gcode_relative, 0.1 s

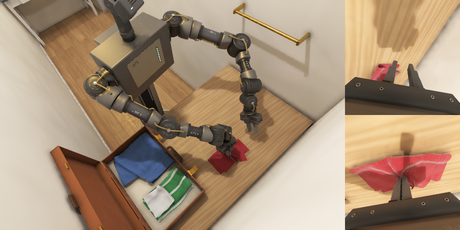R 657 11 815, 34 -7 -94, 19 98 0, 2. L 692 197 866, 49 -25 -83, 87 2 50, 29. Base. Camera 749 -359 1927, -41 28 -87, 74 66 -14

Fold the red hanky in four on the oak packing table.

T1 G91 G1 X0.3 Y0.3 Z-3.2 A0.0 B0.0 C0.0 S0.3
